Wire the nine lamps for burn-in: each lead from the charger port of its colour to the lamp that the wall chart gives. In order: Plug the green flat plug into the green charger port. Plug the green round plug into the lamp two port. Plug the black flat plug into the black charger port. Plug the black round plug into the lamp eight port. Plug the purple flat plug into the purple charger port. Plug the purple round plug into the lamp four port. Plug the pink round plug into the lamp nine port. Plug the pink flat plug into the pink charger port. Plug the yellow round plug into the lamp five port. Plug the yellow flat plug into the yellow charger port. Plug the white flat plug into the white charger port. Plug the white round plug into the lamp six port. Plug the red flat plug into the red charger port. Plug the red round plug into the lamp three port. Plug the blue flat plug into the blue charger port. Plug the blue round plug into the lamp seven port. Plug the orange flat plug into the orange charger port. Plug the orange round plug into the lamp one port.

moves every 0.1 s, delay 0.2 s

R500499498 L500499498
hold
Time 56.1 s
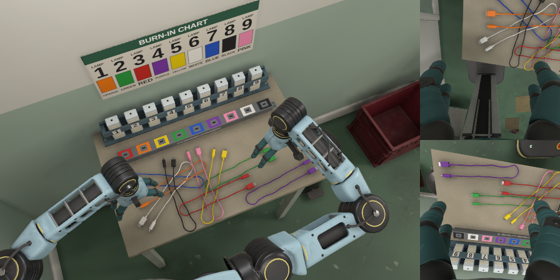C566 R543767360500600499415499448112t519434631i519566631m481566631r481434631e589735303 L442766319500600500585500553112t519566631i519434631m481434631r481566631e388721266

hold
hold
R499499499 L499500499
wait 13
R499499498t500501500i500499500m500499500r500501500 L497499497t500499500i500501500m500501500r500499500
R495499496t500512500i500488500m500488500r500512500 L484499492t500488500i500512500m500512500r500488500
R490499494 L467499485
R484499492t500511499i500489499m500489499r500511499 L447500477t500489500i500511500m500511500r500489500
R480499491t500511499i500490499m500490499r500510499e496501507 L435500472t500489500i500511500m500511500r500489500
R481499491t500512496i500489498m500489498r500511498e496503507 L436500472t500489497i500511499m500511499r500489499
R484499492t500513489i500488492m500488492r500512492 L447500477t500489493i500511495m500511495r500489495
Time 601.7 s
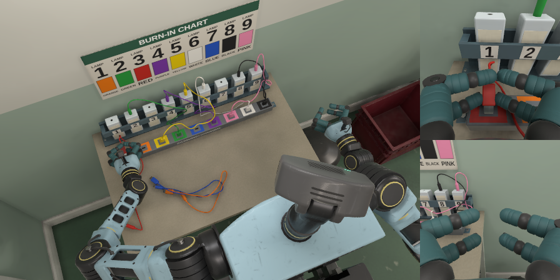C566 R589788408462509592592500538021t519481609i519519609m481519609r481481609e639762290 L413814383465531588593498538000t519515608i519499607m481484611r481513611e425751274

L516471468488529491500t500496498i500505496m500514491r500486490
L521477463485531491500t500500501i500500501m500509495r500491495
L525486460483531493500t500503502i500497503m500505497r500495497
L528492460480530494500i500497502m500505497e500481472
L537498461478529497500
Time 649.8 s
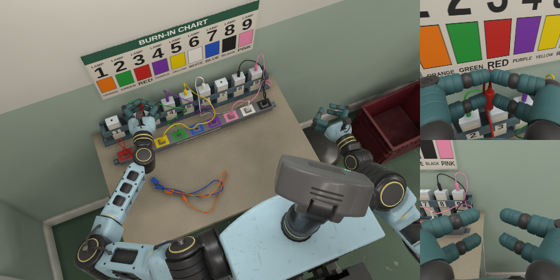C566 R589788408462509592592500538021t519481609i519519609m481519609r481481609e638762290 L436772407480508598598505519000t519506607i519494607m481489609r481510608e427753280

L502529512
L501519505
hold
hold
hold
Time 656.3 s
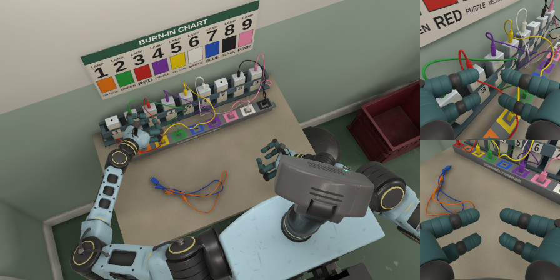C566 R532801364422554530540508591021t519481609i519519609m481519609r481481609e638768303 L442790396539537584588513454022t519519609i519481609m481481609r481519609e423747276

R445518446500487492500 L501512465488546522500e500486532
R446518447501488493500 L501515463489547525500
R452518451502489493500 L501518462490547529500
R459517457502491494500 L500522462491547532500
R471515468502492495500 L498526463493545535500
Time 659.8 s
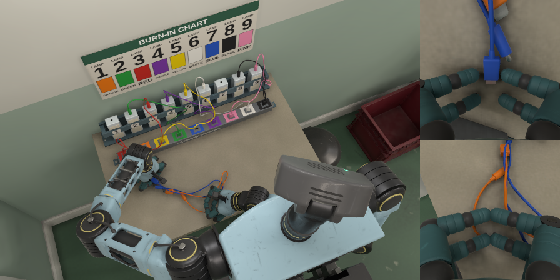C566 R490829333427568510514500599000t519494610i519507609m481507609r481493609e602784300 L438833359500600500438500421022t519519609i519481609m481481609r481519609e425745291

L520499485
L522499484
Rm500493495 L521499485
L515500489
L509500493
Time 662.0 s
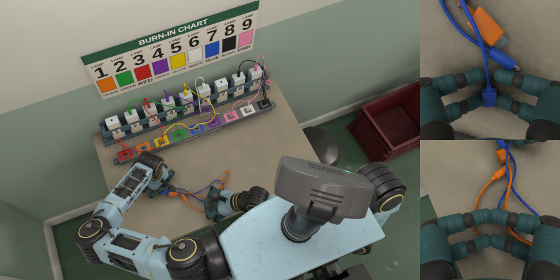C566 R490829333428568510514500599000t519495609i519506608m481505608r481494608e601784300 L447834352500600500438500421007t519511609i519488609m481485609r481515609e424745288

Lt500496501i500504501
Lt500499499i500502499m500502499r500498499
Lt500497497i500506496m500507497r500494497
Lt500494495i500510493m500510494r500490494
hold
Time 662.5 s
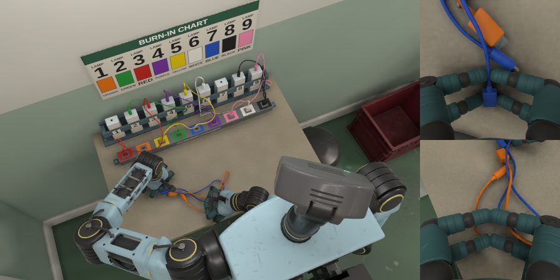C566 R490829333428568510514500599000t519495609i519506608m481505608r481494608e601784300 L446834352501600500438500421000t519507609i519490609m481484609r481516609e424745288

L501498500
L501493500m500508495
L501485500
L501480500
L501484500
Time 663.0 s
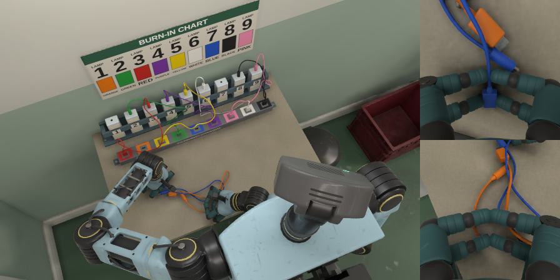C566 R490829333428568510514500599000t519495609i519506608m481505608r481494608e601784300 L446834352500600500438500421000t519507608i519491608m481486608r481514608e424745288

hold
hold
hold
hold
hold
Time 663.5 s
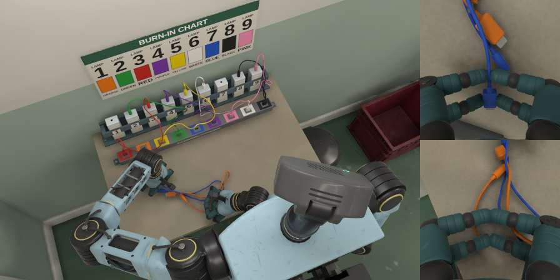C566 R490829333428568510514500599000t519495609i519506608m481505608r481494608e601784300 L446829352500600500438500421000t519507608i519491608m481486608r481514608e423743287

hold
L503490502499498499500t500493495i500511492m500511493r500489493
L505481504498496497500t500488490i500517484m500517486r500483486
L508470506496494495500t500486487i500521479m500521481r500479481
L510464507495492493500
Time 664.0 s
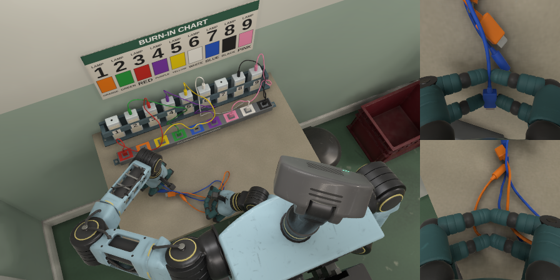C566 R490829333428568510514500599000t519495609i519506608m481505608r481494608e601784300 L446828352501600500439500421000t519507608i519491608m481486608r481514607e423743287

L513458509494490492500i500518482
L515454511493488490500t500488489i500518483
L518451513493486488500e500489512
L522449515493483486500e500488513
L525448517493479484500
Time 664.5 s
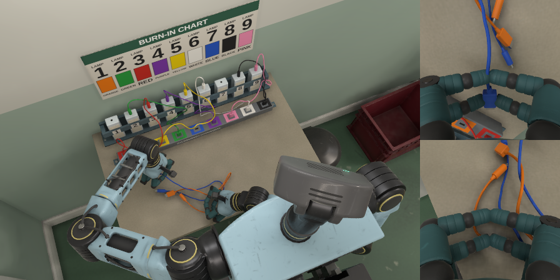C566 R490829333428568510514500599000t519495609i519506608m481505608r481494608e601784300 L450814355510599494449500414000t519505607i519495606m481487607r481513607e422739289

L529448519493477482500
L531447520494475481500
L532447520495475480500
L533447518497475479500
L532447516498475478500
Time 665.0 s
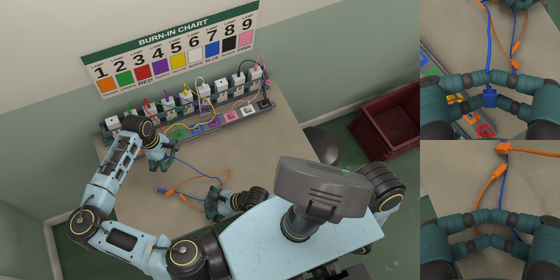C566 R490829333428568510514500599000t519495609i519506608m481505608r481494608e601784300 L461793362534594492475501403000t519505607i519495606m481487607r481513607e422736294

L530447513500476479500
L528448511501478480500e494493488
L526450509502480482500
L524452507503481483500
L522456505503483484500
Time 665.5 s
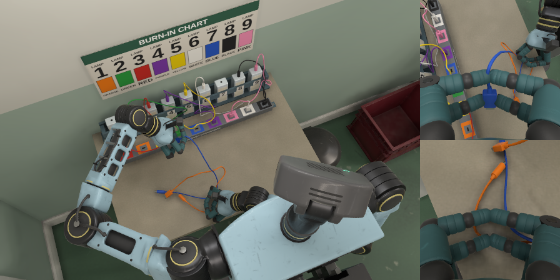C566 R490829333428568510514500599000t519495609i519506608m481505608r481494608e601784300 L473771369559580506509500400000t519505607i519495606m481487607r481513607e421734293

L519460504503485486500
L516465503503488488500
L514471503503490490500
L510481502
L505490501
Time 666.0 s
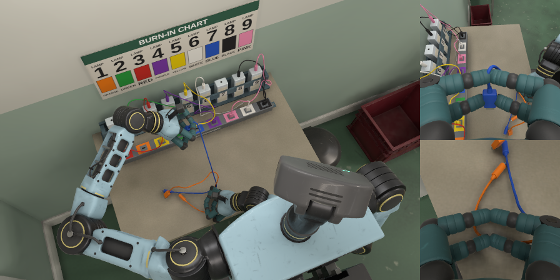C566 R490829333428568510514500599000t519495609i519506608m481505608r481494608e601784300 L482753372571566524532500405000t519505607i519495606m481487607r481513607e419731288

L502496500
L502498500501499499500
hold
hold
L501499500500500500500i500518482
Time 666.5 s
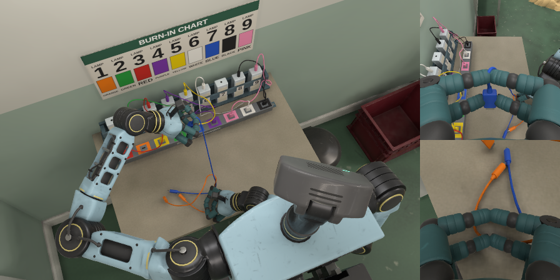C566 R490829333428568510514500599000t519495609i519506608m481505608r481494608e601784300 L484748372573562529538500407000t519505607i519495606m481487607r481513607e419731286

hold
L501497500500500500500
L500490499501499499500
L498482498501497497500
L496474498502496495500
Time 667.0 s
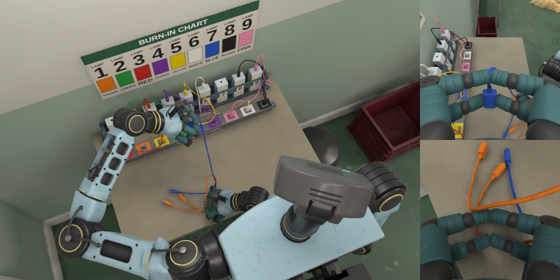C566 R490829333428568510514500599000t519495609i519506608m481505608r481494608e601784300 L484748373573561530538500408000t519505607i519495606m481487607r481513607e419731286

L494469498502495494500
L494466498503494494500
L494465498503494494500
L494464497503494493500
L495466498503495494500e497491490
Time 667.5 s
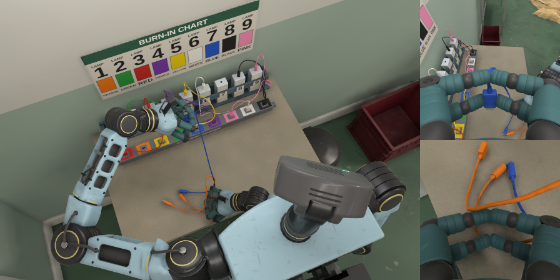C566 R490829333428568510514500599000t519495609i519506608m481505608r481494608e601784300 L481737372575555537544500410000t519505607i519495606m481487607r481513607e418729283

L495470498503496494500e497490490
L496476499503497496500e498492493
L498485499502498497500
hold
hold
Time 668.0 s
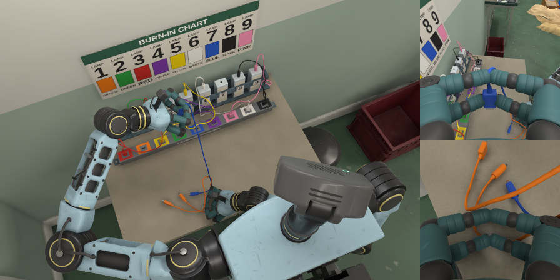C566 R490829333428568510514500599000t519495609i519506608m481505608r481494608e601783300 L479725371576548544550500413000t519505606i519495606m481487607r481513607e416725279

hold
L502499500
hold
hold
L503500500
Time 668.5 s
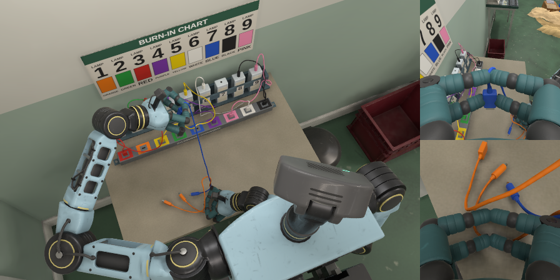C566 R490829333428568510514500599000t519495609i519506608m481505608r481494608e601783300 L479724371576547545550500414000t519505606i519495606m481487607r481513607e416725279

hold
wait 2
L502499500
L502497500
L501495499
L500493499500499499500
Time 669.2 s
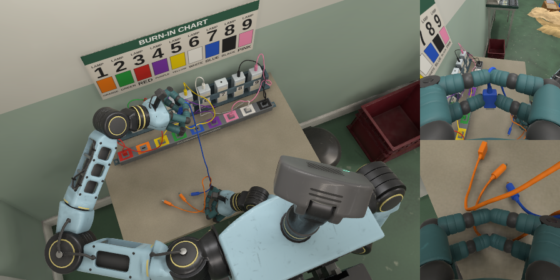C566 R490829333428568510514500599000t519495609i519506608m481505608r481494608e601783300 L479724371576547545550500414000t519505606i519495606m481487607r481513607e416725279

L500492499
L500492499
L501492499501500499500
L501492499
L500492499501500499500
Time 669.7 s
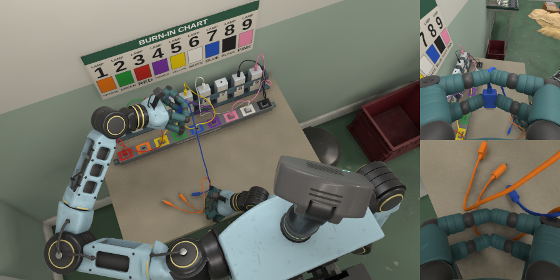C566 R490829333428568510514500599000t519495609i519506608m481505608r481494608e601783300 L479721371576546545551500414000t519505606i519495606m481487607r481513607e416725279

L500492499
L500492499
L501492499501499499500
L501492499
L501492499
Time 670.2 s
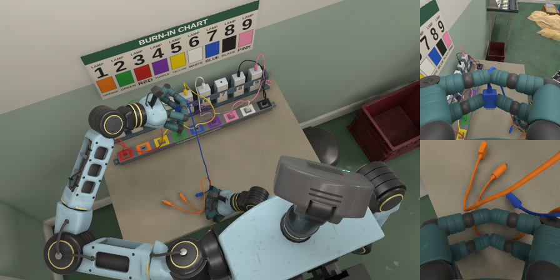C566 R490829333428568510514500599000t519495609i519506608m481505608r481494608e601783300 L478718371577545546551500414000t519505606i519495606m481487607r481513607e416724279

L500492499500500499500
L500492499500500499500
L500492499
L501492499501500499500
L501492499
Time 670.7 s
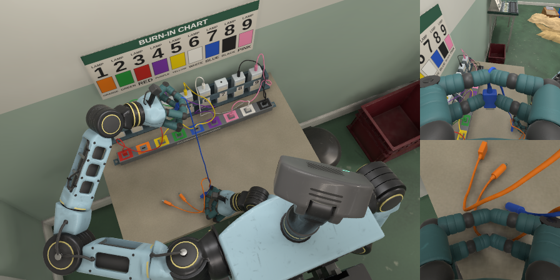C566 R490829333428568510514500599000t519495609i519506608m481505608r481494608e601783300 L478715370577543547552500414000t519505606i519495606m481487607r481513607e416724278

L501492499501499499500
L500491499
L500491499
L500491499501500499500
L501492499
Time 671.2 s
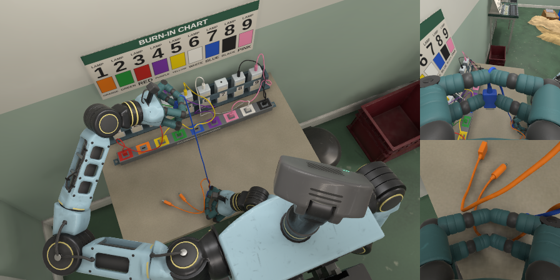C566 R490829333428568510514500599000t519495609i519506608m481505608r481494608e601783300 L477712370577542548552500415000t519505606i519495606m481487607r481513607e416723278

L501492499
L500492499500500499500
L500492499500499499500
L500492499
L500492499501499499500
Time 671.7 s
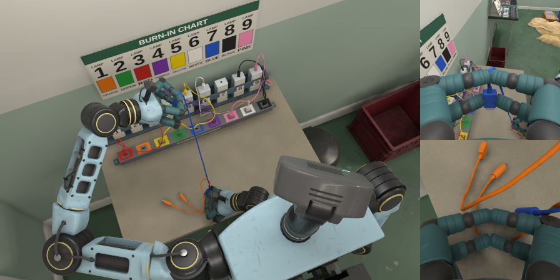C566 R490829333428568510514500599000t519495609i519506608m481505608r481494608e601783300 L477709370578541548552500415000t519505606i519495606m481487607r481513607e416722279

L501492499
L501492500501500499500
L501492499
L500492499501500499500
L500492499
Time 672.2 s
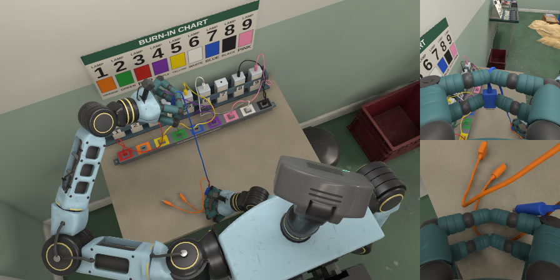C566 R490829333428568510514500599000t519495609i519506608m481505608r481494608e601783300 L476706369578539549553500415000t519505606i519495606m481487607r481513607e416722279

L500492499501500499500
L501494499500500499500
hold
L502498500
hold
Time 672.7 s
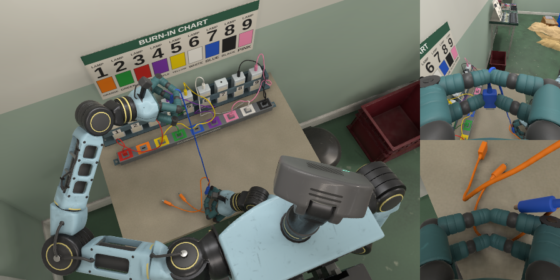C566 R490829333428568510514500599000t519495609i519506608m481505608r481494608e601783300 L475703369578537549553500415000t519505606i519495606m481487607r481513607e416722279

hold
hold
hold
L502498500
L503495500
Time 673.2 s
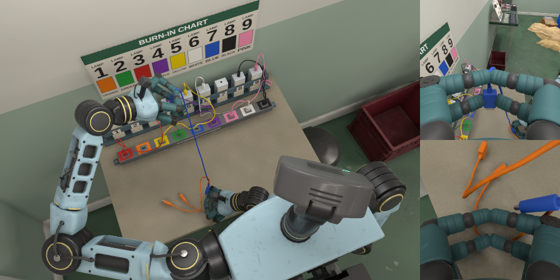C566 R490829333428568510514500599000t519495609i519506608m481505608r481494608e601783300 L475703369579537549553500415000t519505606i519495606m481487607r481513607e416722279

L504493500
L504492500
L504492500
L504492500
L504492499
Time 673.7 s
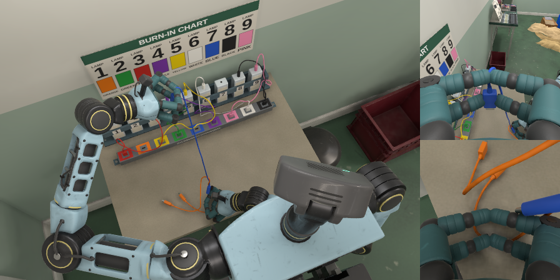C566 R490829333428568510514500599000t519495609i519506608m481505608r481494608e601783300 L476701369579537549553500415000t519505606i519495606m481487607r481513607e416721280

L504492499
L504492500
L504492500
L504492500
L504492500
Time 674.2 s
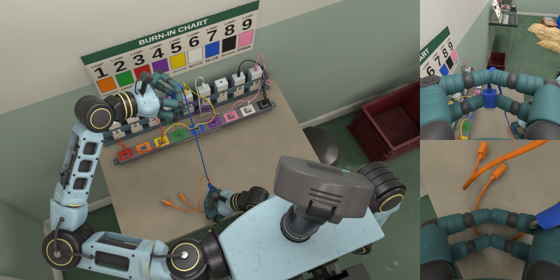C566 R490829333428568510514500599000t519495609i519506608m481505608r481494608e601783300 L477698369579537549553500415000t519505606i519495606m481487607r481513607e416720281

L504492500
L504492500
L504492500
L504492500
L504492500
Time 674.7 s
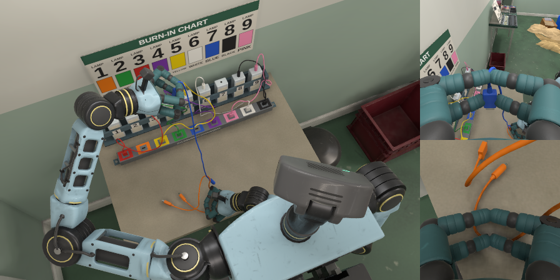C566 R490829333428568510514500599000t519495609i519506608m481505608r481494608e601783300 L478695369579537549553500415000t519505606i519495606m481487607r481513607e417719283

L504493500
L504493500
L504493500
L504492500
L504492500
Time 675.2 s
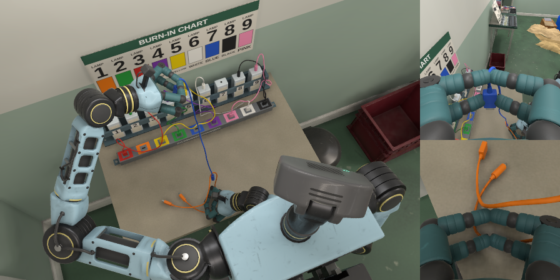C566 R490829333428568510514500599000t519495609i519506608m481505608r481494608e601783300 L479692369579537549553500415000t519505606i519495606m481487607r481513607e417718285

L504492500
L504492500
L504492499
L504492499
L504492500
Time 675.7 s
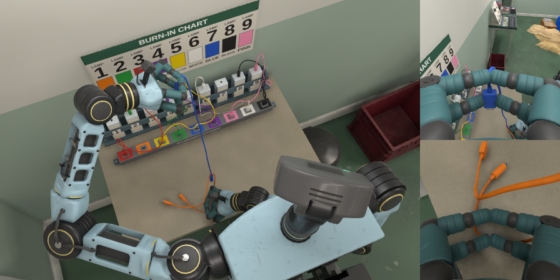C566 R490829333428568510514500599000t519495609i519506608m481505608r481494608e601783300 L480689370579537549553500415000t519505606i519495606m481487607r481513607e417717287

L504492500
L505492500
L504493500
Le500495499
hold
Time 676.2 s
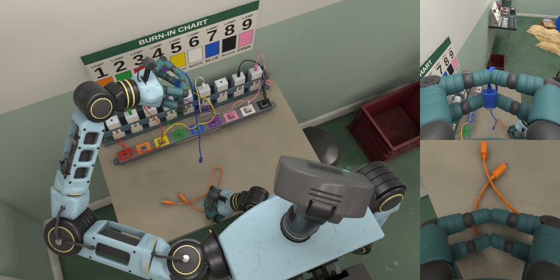C566 R490829333428568510514500599000t519495609i519506608m481505608r481494608e601783300 L481686369579537549553500415000t519505606i519495606m481487607r481513607e418716288

hold
hold
hold
hold
hold
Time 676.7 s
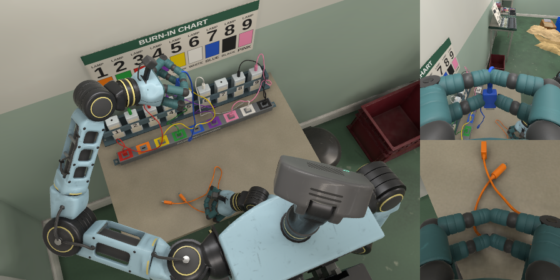C566 R490829333428568510514500599000t519495609i519506608m481505608r481494608e601783300 L481686370579537549553500415000t519505606i519495606m481487607r481513607e418714288

hold
hold
hold
hold
hold
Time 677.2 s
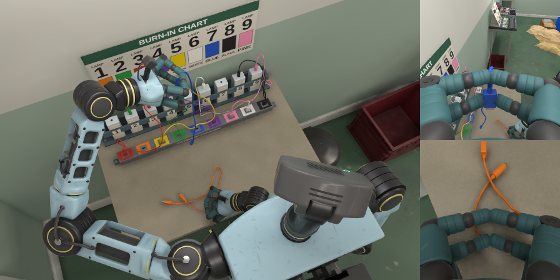C566 R490829333428568510514500599000t519495609i519506608m481505608r481494608e601783300 L481686370579537549553500415000t519505606i519495606m481487607r481513607e418714288

hold
hold
hold
hold
hold
